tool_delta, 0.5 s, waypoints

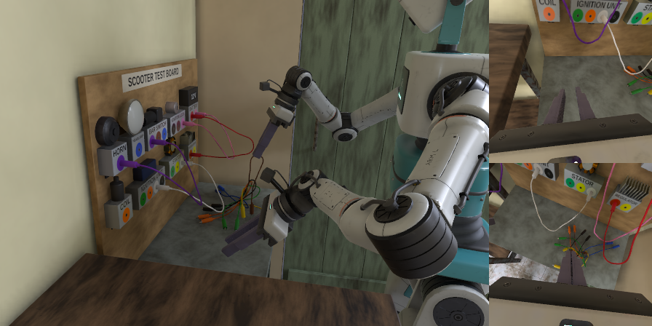R 52 341 1086, -43 90 -1, -9 -3 100, 1. L -18 465 749, -69 69 24, 16 -17 97, 26. Base. Camera 1320, 1 33 95, 100 -3 0

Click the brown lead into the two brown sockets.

R521492467500500500499 L500500500 B500500500
